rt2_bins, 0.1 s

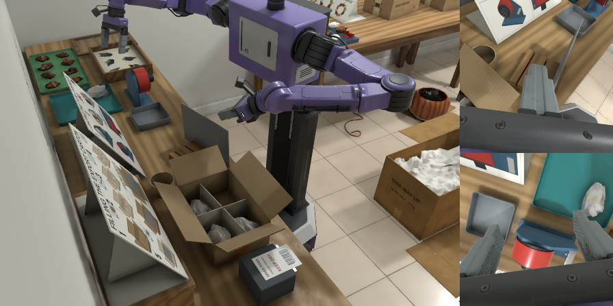R 461 -490 282, 31 9 -94, 27 -96 0, 88. L 414 153 266, 34 -77 -54, -92 -40 0, 0. Base. Camera 1123 1031 1013, -50 -60 -62, -77 64 0

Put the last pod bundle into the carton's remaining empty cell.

0 130 121 122 128 128 128 16 128 128 128 128 128 128 255 128 128 128
